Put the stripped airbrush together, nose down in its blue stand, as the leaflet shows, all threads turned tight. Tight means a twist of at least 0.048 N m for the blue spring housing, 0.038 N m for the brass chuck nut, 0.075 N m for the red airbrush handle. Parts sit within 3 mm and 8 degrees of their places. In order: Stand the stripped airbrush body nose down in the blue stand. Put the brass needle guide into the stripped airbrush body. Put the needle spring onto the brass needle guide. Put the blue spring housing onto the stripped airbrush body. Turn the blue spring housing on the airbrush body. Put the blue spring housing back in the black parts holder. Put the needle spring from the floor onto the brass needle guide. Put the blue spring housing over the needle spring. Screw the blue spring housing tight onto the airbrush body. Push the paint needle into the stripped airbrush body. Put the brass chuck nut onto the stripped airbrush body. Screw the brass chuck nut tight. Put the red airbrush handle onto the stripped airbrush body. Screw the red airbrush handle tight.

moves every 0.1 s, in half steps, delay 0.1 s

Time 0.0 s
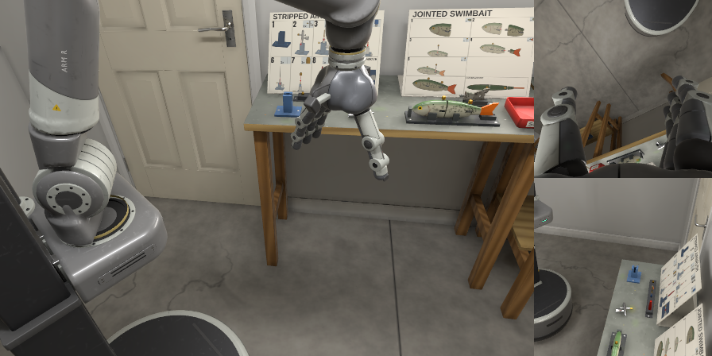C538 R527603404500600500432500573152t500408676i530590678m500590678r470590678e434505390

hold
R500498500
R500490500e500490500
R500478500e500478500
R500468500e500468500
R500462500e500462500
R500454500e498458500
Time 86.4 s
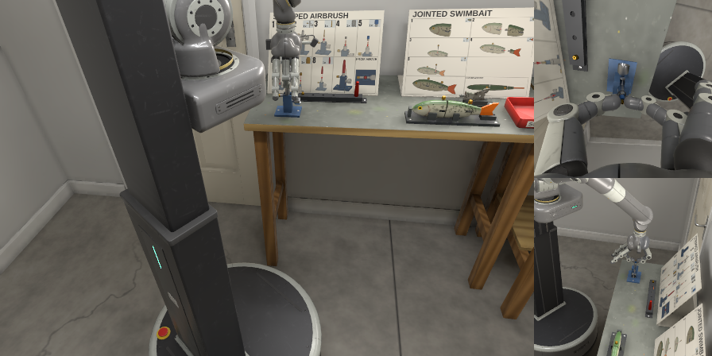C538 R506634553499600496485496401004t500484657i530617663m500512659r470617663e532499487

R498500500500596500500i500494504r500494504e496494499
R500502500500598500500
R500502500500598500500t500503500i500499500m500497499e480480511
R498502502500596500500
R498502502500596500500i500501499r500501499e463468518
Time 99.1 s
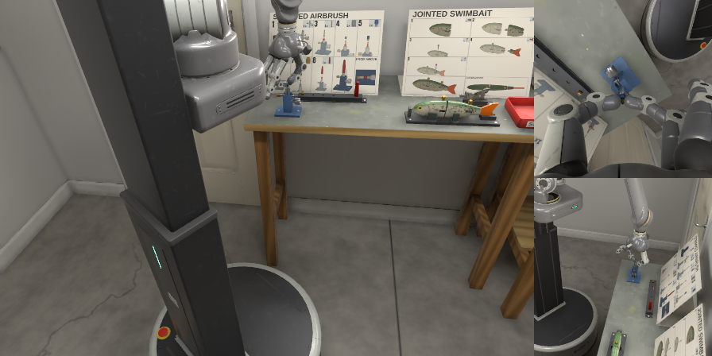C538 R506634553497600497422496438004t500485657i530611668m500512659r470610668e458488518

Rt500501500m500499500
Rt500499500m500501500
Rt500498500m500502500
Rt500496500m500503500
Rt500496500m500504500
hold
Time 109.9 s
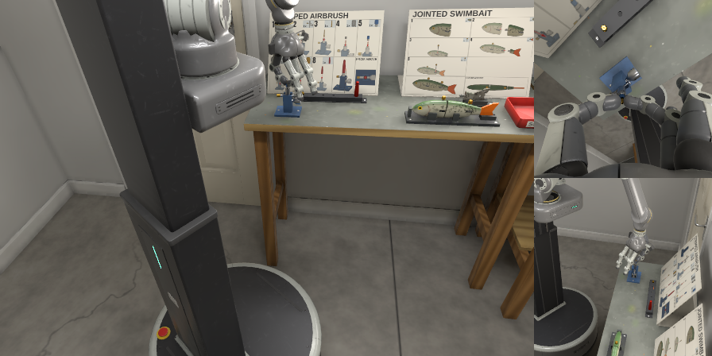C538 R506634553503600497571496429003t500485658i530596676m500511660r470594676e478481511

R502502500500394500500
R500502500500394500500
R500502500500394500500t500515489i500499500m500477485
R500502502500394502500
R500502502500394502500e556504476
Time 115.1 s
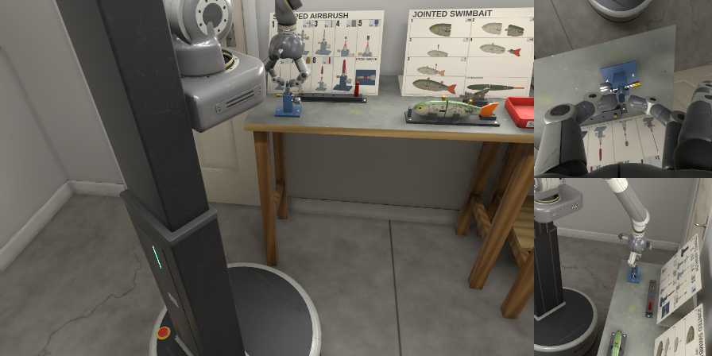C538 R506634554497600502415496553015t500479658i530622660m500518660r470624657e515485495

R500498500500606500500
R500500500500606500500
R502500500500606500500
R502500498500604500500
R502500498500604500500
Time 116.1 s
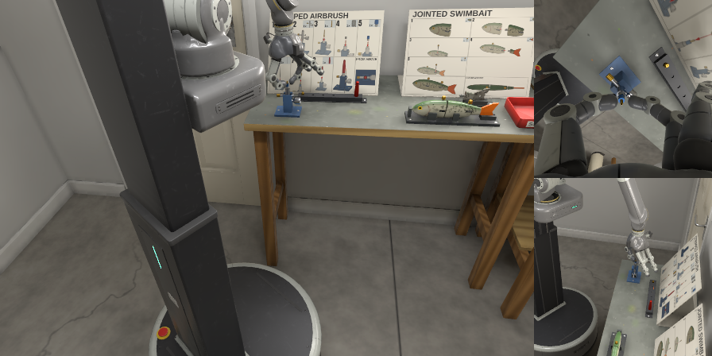C538 R506634554504600502586496550015t500479658i530622660m500518660r470624657e489479506

R500502500500606500500
R498500498498606500500
R498500498498604500500
R500500498500604498500
R500500500500604498500
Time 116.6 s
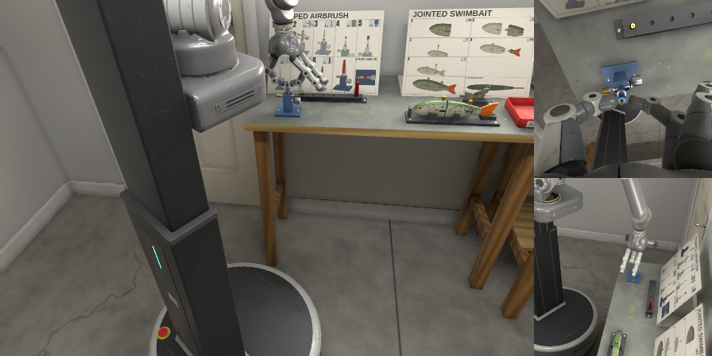C538 R506634553503600498588496452015t500479658i530622660m500518660r470624657e476481511

R498500500500604500500
R498500498500606500500
R500500498500606500500
R498500500500604500500e466516513
R498500500498604500500
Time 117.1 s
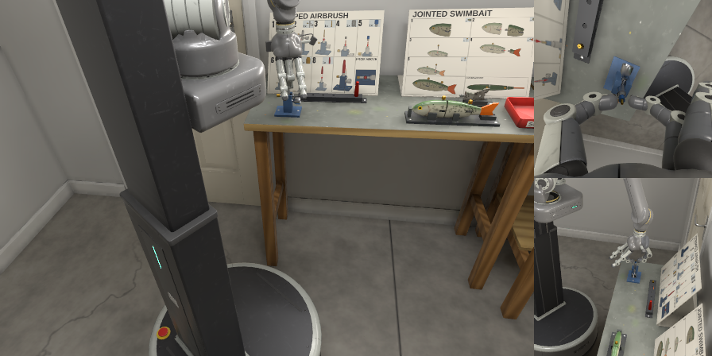C538 R506634553500600496504496400015t500479658i530622660m500518660r470624657e465484516

R500500500498604500500
R498500502500600498500t500503500i500503497m500497500
R498500502500564498500t500505500m500495500
R500500498500522500500m500495500
R502500498t500504500m500495500
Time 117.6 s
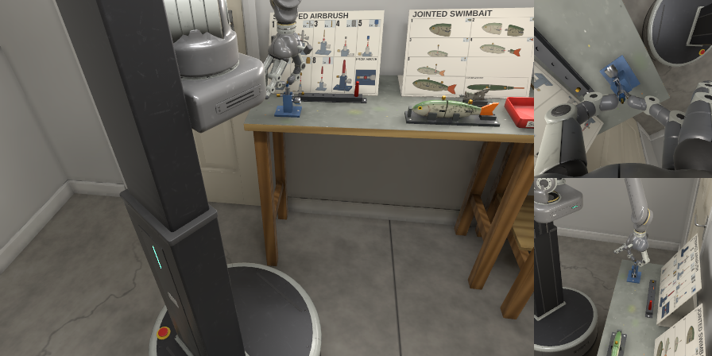C538 R505634553497600497425496434011t500482658i530621660m500516660r470624657e455489519

Rt500503500m500495500
Rt500499500m500498499
Rt500501498i500501499m500495496r500496504
Rt500504497i500497502m500492495r500493506
R502500500500494500500t500505497i500494505r500493506
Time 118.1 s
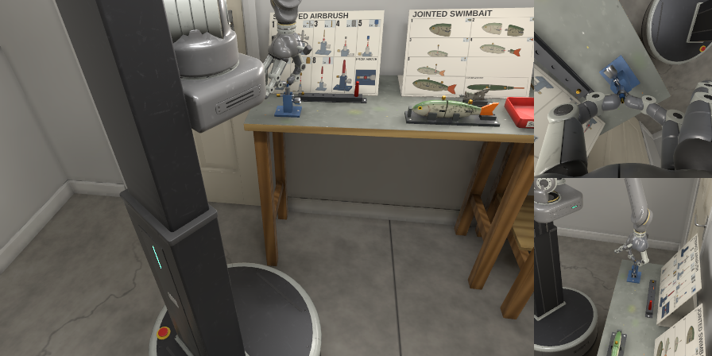C538 R505634553497600497424496435005t500483658i530620661m500512660r470624657e455489519

R500500500500458500500i500493505r500492506
R500500498500418500500r500492506e536482489
R502500498500398500500r500492506
R502500498500394500500i500495503r500492505
R502502500500394500500i500494504m500494498r500492505
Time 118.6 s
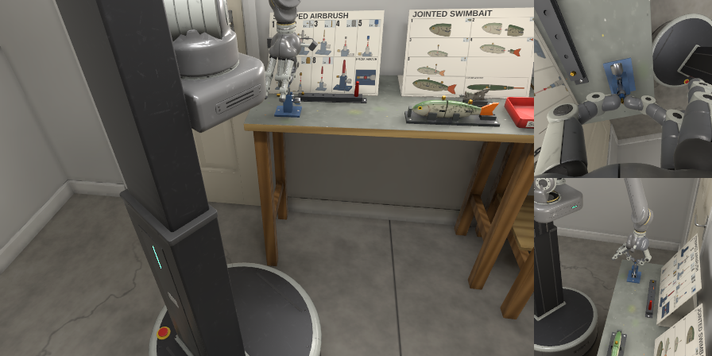C538 R506634553499600496467496406004t500484657i530611668m500511659r470612667e461486517

R502500500500394500500
R502500500500394502500i500496502r500494503
R500502500500394502500
R502502500500394500500t500505498i500498501r500496502
R502502500500396500500i500497501
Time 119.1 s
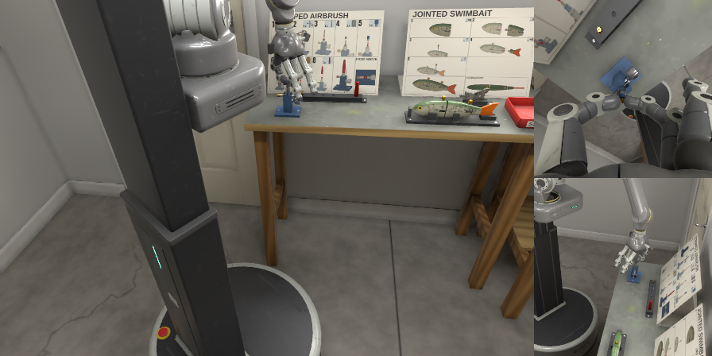C538 R506634553502600497565496424004t500484657i530604672m500511659r470602673e472482513

R500500500500396500500
R502500500500394500500
R500502502500394500500
R500502502500394502500e554498478
R500502502500396502500
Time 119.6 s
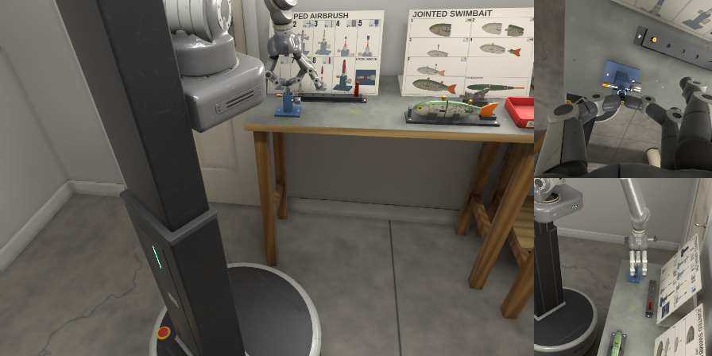C538 R506634554505600501599495516003t500485657i530600673m500511660r470600674e482479508

R500502502500396500500
R498502502500394500500
R498502500500394502500
R498502500500396502500
R498502500500396500500
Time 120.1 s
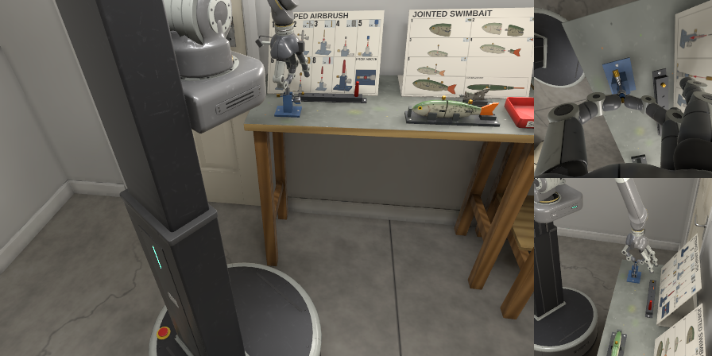C538 R506634554502600504537495593003t500485657i530601673m500512660r470600674e496479502

R498502500498394500500
R498502498498394500500
R498502498500396500500
R498502498500396502500
R498502498500396502500t500502499i500502499m500496498r500503498
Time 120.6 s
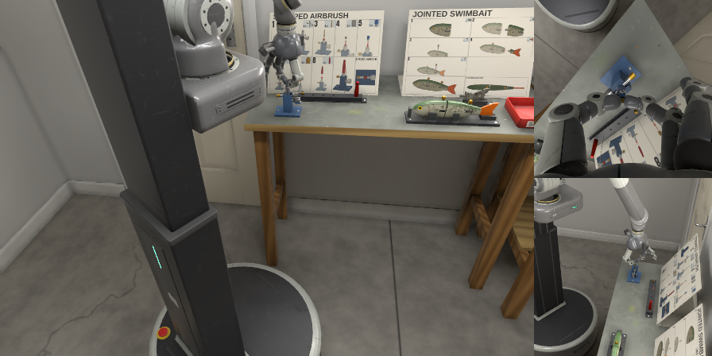C538 R506633554498600504440496580003t500485657i530601673m500511660r470600674e509482496

R500504498500398500500i500505497r500506497
R498502498500400500500i500507496r500507496
R498502498498400500500i500506496r500506496
R500502498500400500500
R500502498500400500500i500503498r500503498
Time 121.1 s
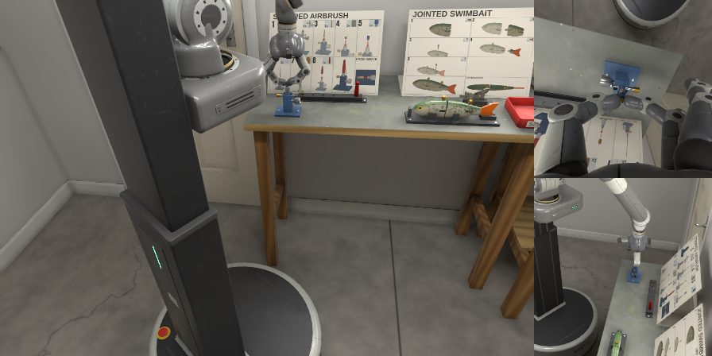C538 R505633554496600500400496493004t500484657i530607670m500511660r470606670e520488492

R500502498500400500500
R500502498500400500500
R502502498498400500500e519518495
R502502498498400500500
R500502498500420500500
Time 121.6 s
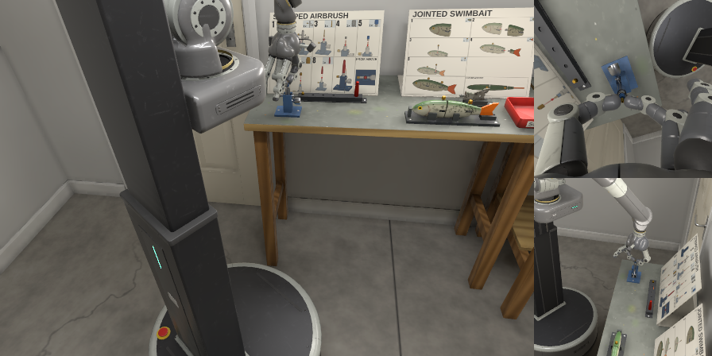C538 R506633553498600497451496413004t500484657i530609668m500511660r470610668e526493490

R500502498500460500500
hold
hold
Ri500501500m500497499r500501500
Rt500501500m500499500r500501500
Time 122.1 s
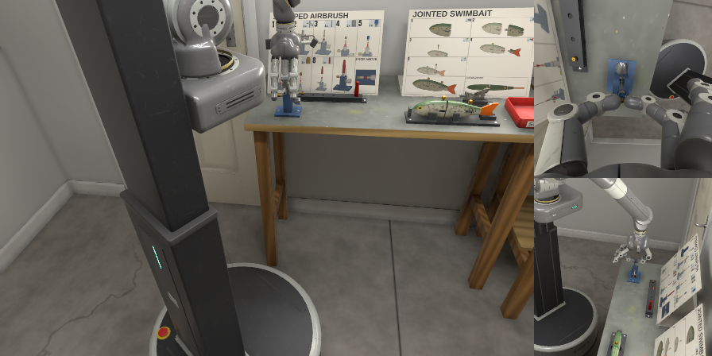C538 R506633553499600496486496401004t500484657i530610668m500512660r470610668e527494490

Rt500499500i500499500m500501500r500499500
Rt500498500m500502500r500499500
Rt500496500m500503500
Rt500496500m500504500
hold
Ri500507496m500503500r500507495
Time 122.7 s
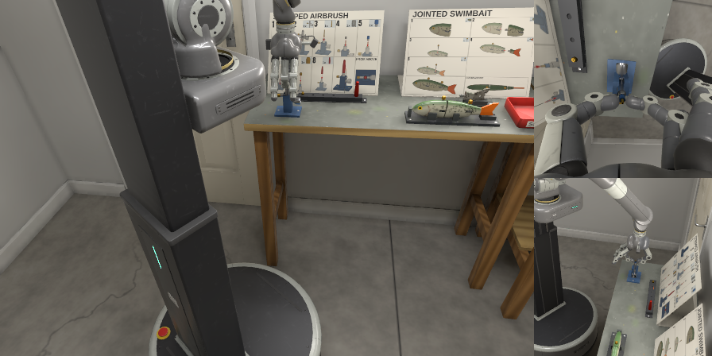C538 R506634553499600496485496401010t500481657i530609668m500515660r470610668e527494490

R500500500500504500500i500508495r500510493
R500500500500540500500i500509494r500510493
R500500502500582500500t500500501i500508494r500508494
R500500502500598500500i500507495r500506496
R498502500500598500500i500506496
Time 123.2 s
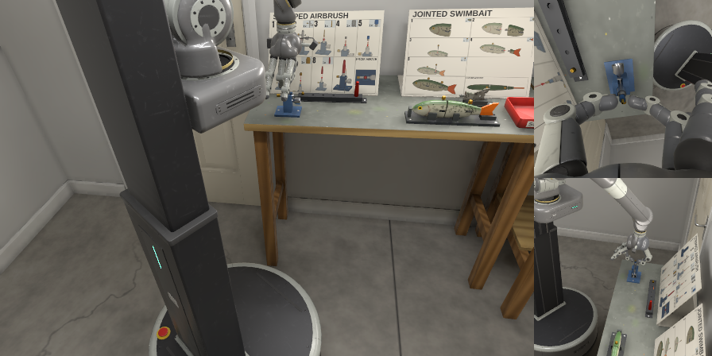C538 R506634553498600496455496411015t500480657i530619661m500518660r470621660e526493490

R498502500500598500500e490488502
R500500500500598500500
R500500500500598500500i500501499r500501499
R498500502500598500500r500502498
R500500502500600500500
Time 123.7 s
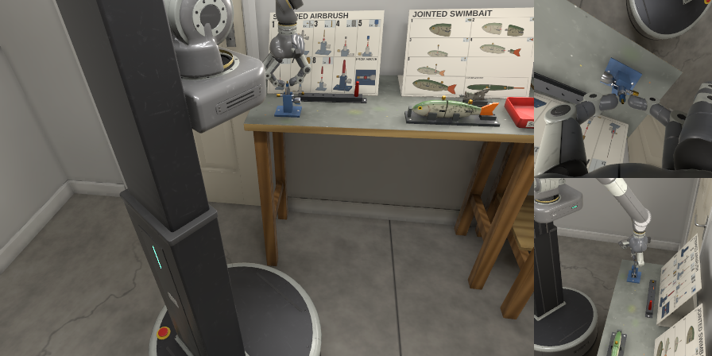C538 R505634554496600499401496485014t500480658i530623658m500518660r470623659e521489492

R502502500500600500500
R502502500500602500500
R500500500500602500500
R500500500500602500500r500503497
R502500500500602500500
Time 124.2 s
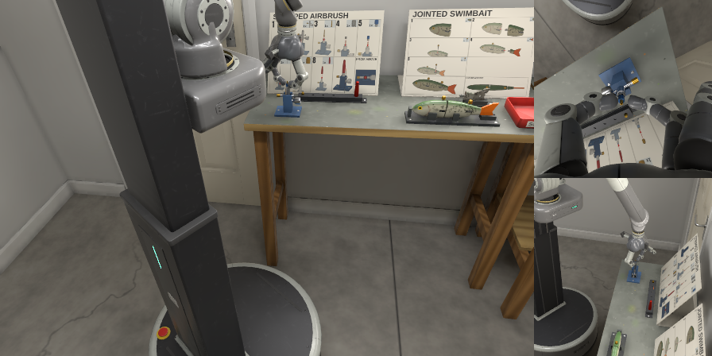C538 R505635554497600503433496574014t500480658i530623658m500518660r470623659e512484496

R502500500500602500500
R500500500500602500500
R500500498500602500500
R502500500500602500500
R502500500500602500500
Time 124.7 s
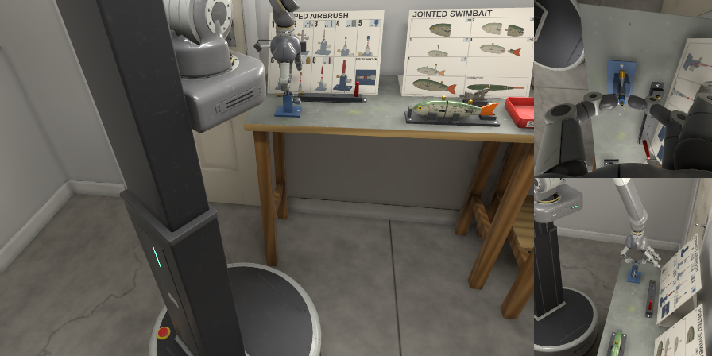C538 R506635554501600504526496596014t500480658i530623658m500518660r470622659e499480502

R500500500500602498500e454496519
R500500498498602498500
R500500498500602500500
R500500498500602500500
R500500498500602500500
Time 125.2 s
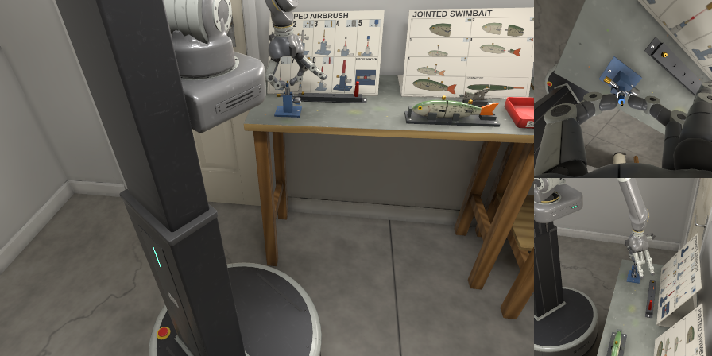C538 R506635554504600501595496530014t500480658i530623658m500518660r470622659e487480507

R498500498500602500500
R498500498500602500500
R500500500500602498500
R500500500498602498500
R498500500500602500500
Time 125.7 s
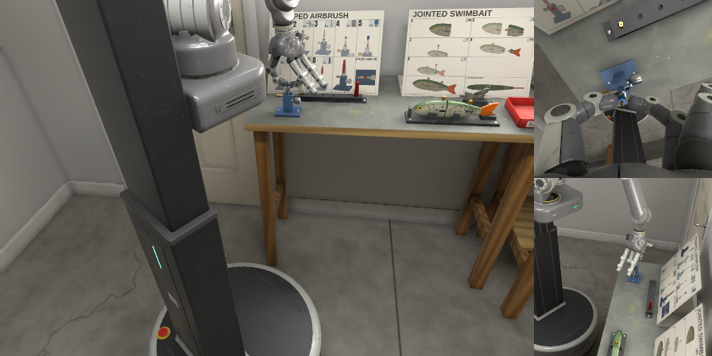C538 R506635553503600498577496436014t500480658i530623658m500518660r470622659e475481512

R498500498500602500500
R500500498500602500500
R498500500500602500500
R498500500500602500500e468516513
R500500500500600500500
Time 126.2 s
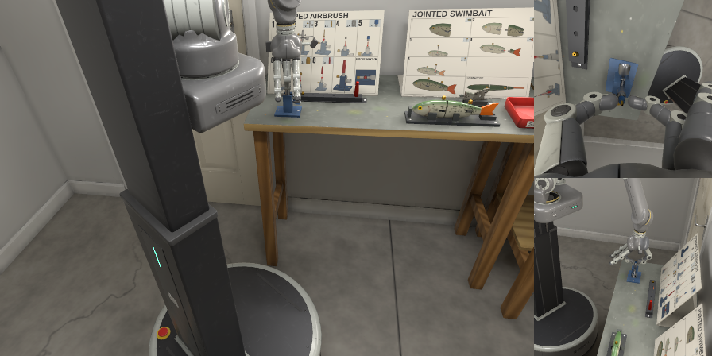C538 R506635553499600496487496401014t500480658i530623658m500518660r470622659e464485517

R500500500498602500500
R498500500498602500500t500501500m500499500r500502498e443532517
R498500502500574498500t500505500m500495500e443532515
R500500502500530498500
Rt500505500m500495500r500503497
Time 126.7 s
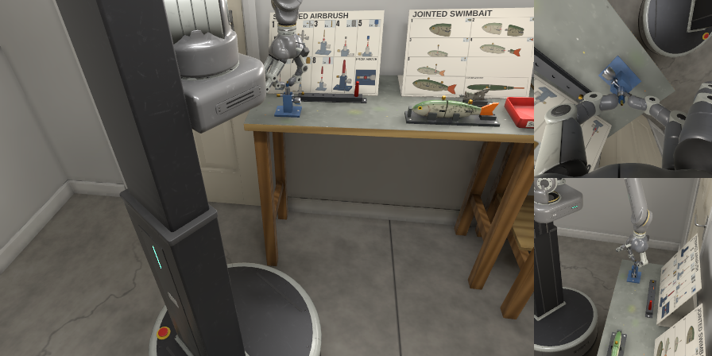C538 R505635553496600498414496450012t500481658i530623658m500516660r470622660e451492520

Rt500499500m500495500
R500500498t500500499i500501499m500497499r500503497
R498500498500500500500t500503497i500498502m500494496r500500499
Rt500506496i500493506m500492494r500496503
Ri500491507r500493505
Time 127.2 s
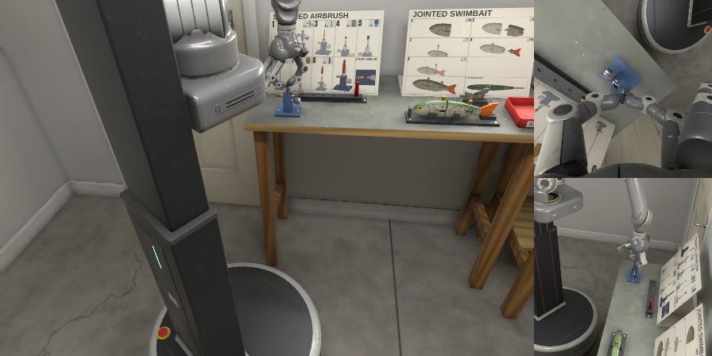C538 R505635553497600498413496451007t500483658i530623659m500512660r470621661e451492521

R500500498500472500500t500506497i500490507m500492496r500494504
R502500498500428500500i500492506r500497502
R502498498500404500500i500492505r500501500
R502498498500398500500i500492505r500502499
R502498498500396500500i500496503
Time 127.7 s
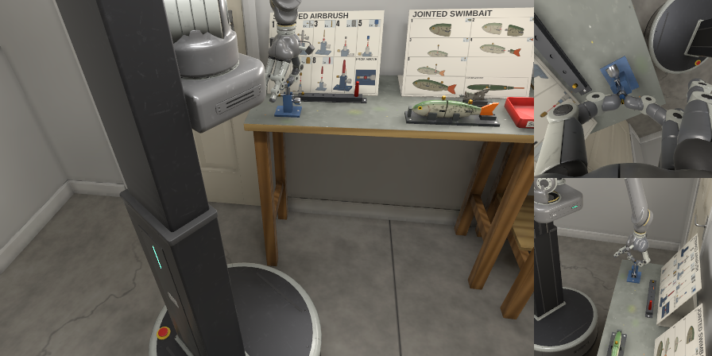C538 R505635553498600496443496418004t500484657i530610669m500512659r470606671e455490519

R504498501500398502500i500495503
R504500501500398502500t500505498i500497501
R504500501500398500500i500502499
R502498500500398500500
R502498500500398502500
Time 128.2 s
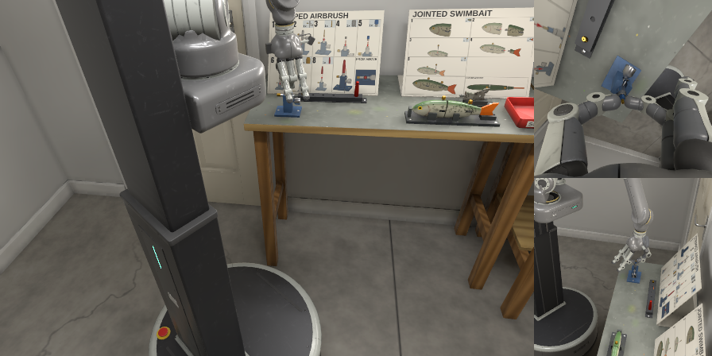C538 R506635553502600496538495408004t500484657i530599676m500512659r470608670e465484516

R502500502500396502500
R502500502502396500500
R501498504502398500500
R501498504500398500500
R499500504500398502500
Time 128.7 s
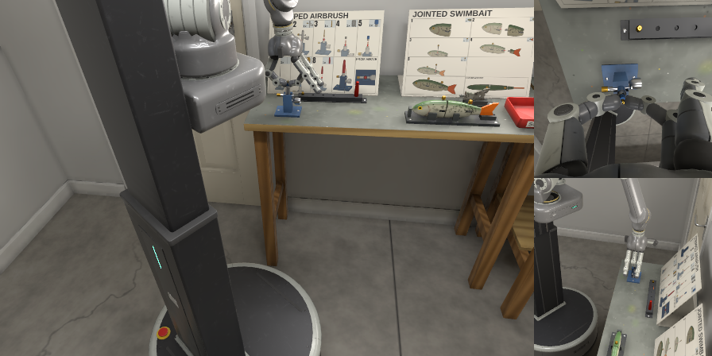C538 R506635553505600500598495483004t500485657i530606672m500512659r470608670e477480511

R497500504500398502500
R497500504500398500500
R497500504500398500500
R497500504498398500500
R498500502498398500500
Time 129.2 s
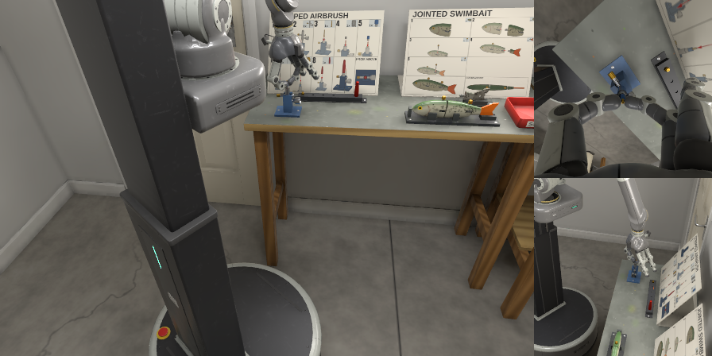C538 R506635554503600504567495574004t500484657i530606672m500512659r470608670e489479506

R496500501500398502500
R496500499500398502500
R496500499500398500500
R496500499500398500500
R496500497500398500500
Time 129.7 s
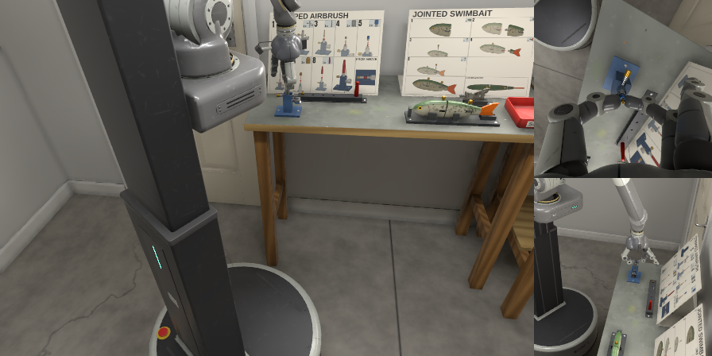C538 R506635554499600504474495597004t500484657i530606672m500512659r470608670e503481500

R497500495498398500500
R498500498498398500500
R498500498500398500500
R499500496500398500500
R501500496500398500500
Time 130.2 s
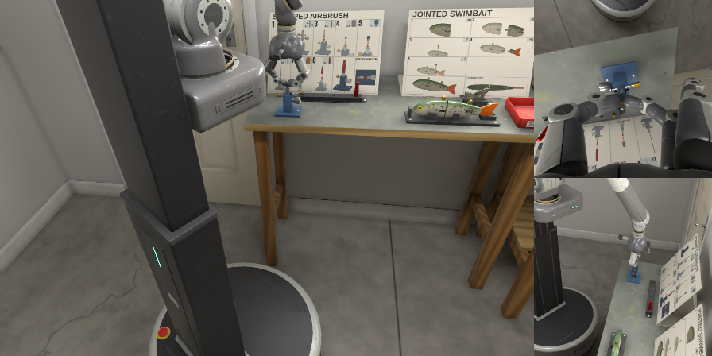C538 R505634554496600501405496531004t500484657i530606672m500512659r470608670e515486495

R501500496500398500500
R503498496500398500500
R501500496500426500500
R500500498500468500500
hold
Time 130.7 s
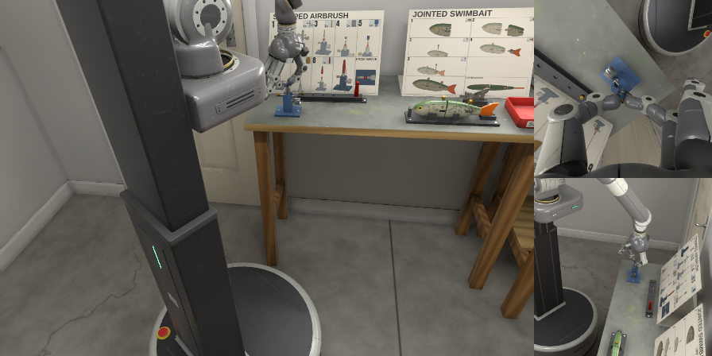C538 R505634553497600498417496444004t500484657i530606672m500512659r470608670e522490492

hold
hold
R500498498
R500496498r500499500
R500494498m500493496
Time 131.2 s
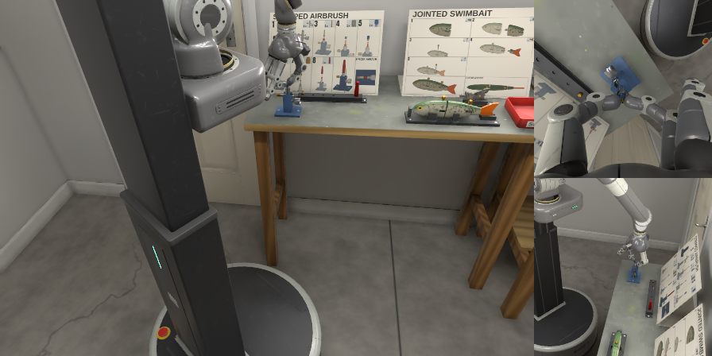C538 R505634553497600498419496442004t500484657i530606672m500512659r470608670e522490492

R500492498t500504498r500499500
R500490500t500503499m500496498r500495503
R500492502t500501500i500503498m500498499
R500494500i500506496r500498501
R500494500i500507495r500502498
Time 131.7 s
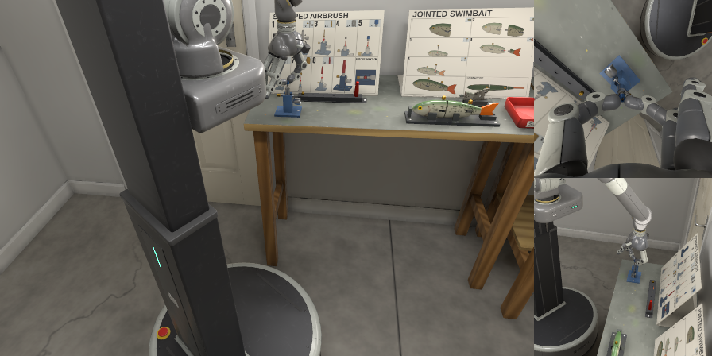C538 R505632553497600498419496442005t500484658i530607671m500512660r470603673e521489491

hold
hold
hold
Ri500504497r500502499
R500498500
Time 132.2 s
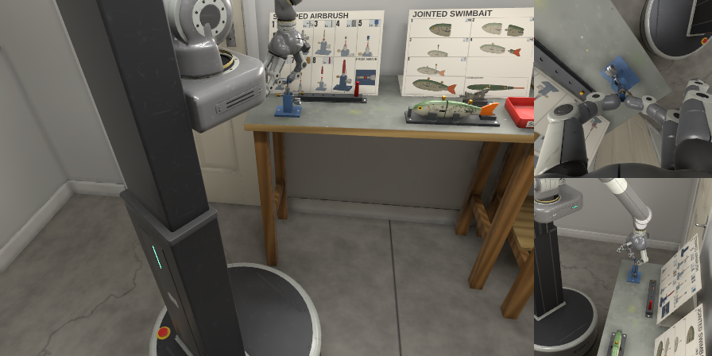C538 R505632553497600498419496442005t500484658i530610669m500512660r470605671e521488491

R500496500
R500496502
R498496502
R498494502
hold
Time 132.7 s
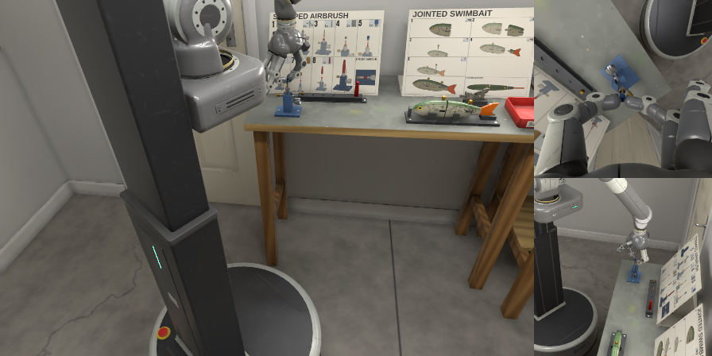C538 R505631554497600498419496442005t500484658i530612668m500512660r470607670e521488491

R500496500
hold
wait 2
R500498500
R500494500
R500488500
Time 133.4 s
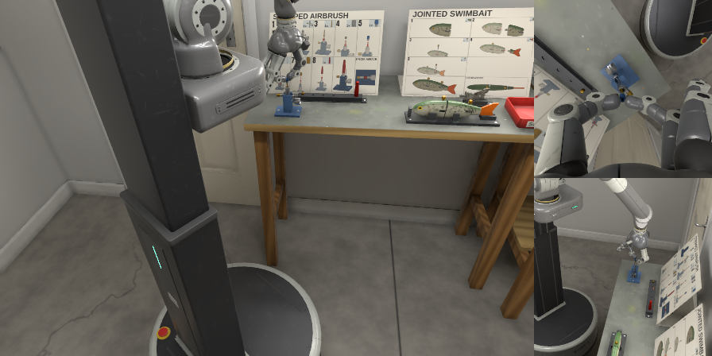C538 R505630554497600498419496442005t500484658i530612668m500512660r470607670e521487490

R502482500500504500500
R504474503500514500500
R508470503500530500500e498486486
R513470506498554500500
R519474511498574500500t500503498i500502498m500496498r500498501
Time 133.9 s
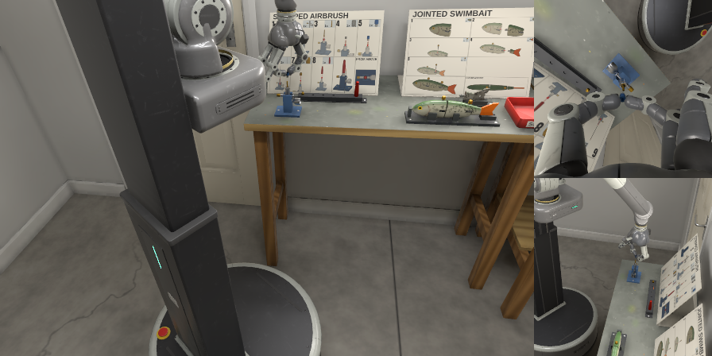C538 R506624554497600498412496452005t500484658i530612668m500512660r470607670e520484488

R522478514498588500500i500500499m500495498r500495503
R524480514500594500500i500499500m500494497r500493504
R524480514500594500500t500504498i500501500r500492504
R524480512498596502500i500502499m500493497
R524480514498596502500r500495502
